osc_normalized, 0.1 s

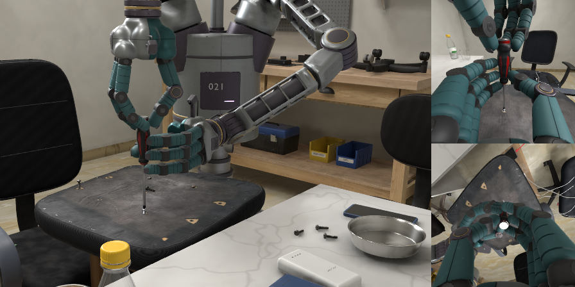R 851 -243 214, 0 0 -100, 22 -97 0, 20, tips 0 -23 230, 37 8 232, 0 25 234, -37 17 234. L 827 -238 121, 75 -67 -1, -67 -75 0, 19, tips 0 26 232, 37 -25 234, 0 -20 235, -37 -14 235. Camera 2074 -177 461, -97 8 -25, 8 100 1

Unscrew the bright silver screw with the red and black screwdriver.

[-0.014, 0.014, 0.000, -0.004, 0.000, 0.325, 0.95, 0.000, 0.000, 0.000, 0.000, 0.000, 0.000, 0.000, 0.000, 0.000, 0.000, 0.000, 0.000, 0.000, 0.002, 0.000, 0.000, 0.000, 0.001, 0.97, 0.000, 0.000, 0.000, 0.000, 0.000, 0.000, 0.000, 0.000, 0.000, 0.000, 0.000, 0.000]
